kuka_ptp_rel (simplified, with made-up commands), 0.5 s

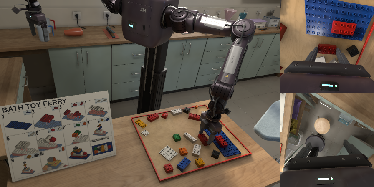R joints -34 140 25 90 -68 40 124, 512 -369 362, 0 0 -100, 0 -100 0, 110. L joints 55 99 -100 95 -46 1 53, 251 566 40, 0 0 -100, 55 84 0, 63. Torso joints 850. Base. Camera 1053 685 779, -68 -46 -57, -60 79 8

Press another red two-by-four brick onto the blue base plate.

L: PTP_REL {A1 0.04, A2 -0.12, A3 0.08, A4 -0.06, A5 -0.21, A6 0.03, A7 0.07}
L: GRIP(49.8)
